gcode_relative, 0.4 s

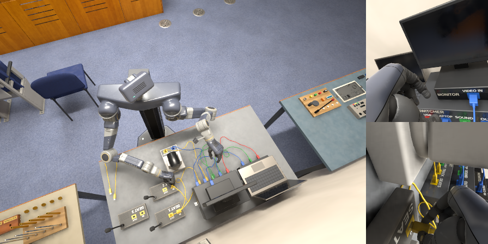R 525 186 63, 75 28 -60, -34 94 1, 2, tips 14 34 123, 16 59 126, 7 45 63, -10 43 56, -22 42 51. L 410 471 316, 47 2 -88, -61 -72 -34, 16, tips 15 -25 124, 16 -69 125, 6 -43 74, -10 -40 66, -22 -39 59. Base. Camera 688 261 1477, -43 2 -90, 4 100 0

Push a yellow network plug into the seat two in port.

T1 G91 G1 X0.9 Y-2.6 Z-6.3 A0.0 B0.0 C0.0 S0.0
T1 M100 (thumb) -1.6 -0.3 0.9
T1 M100 (index) 0.9 -1.1 -0.7
T2 G91 G1 X0.0 Y0.0 Z0.0 A0.0 B0.0 C0.0 S16.8
